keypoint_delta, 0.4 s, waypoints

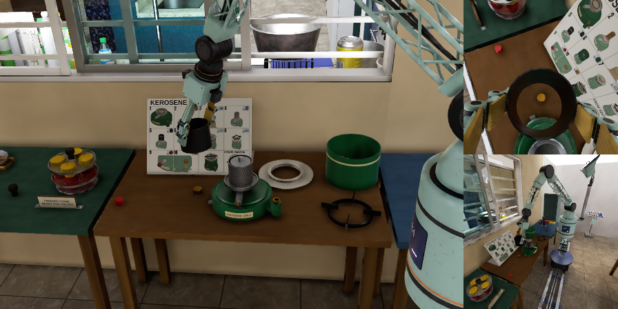R -166 783 1521, -27 94 21, 62 0 78, 108. Base. Camera 1041, -2 50 87, 100 5 0

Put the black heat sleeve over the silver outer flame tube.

R655461430484491529492490511 B500500500
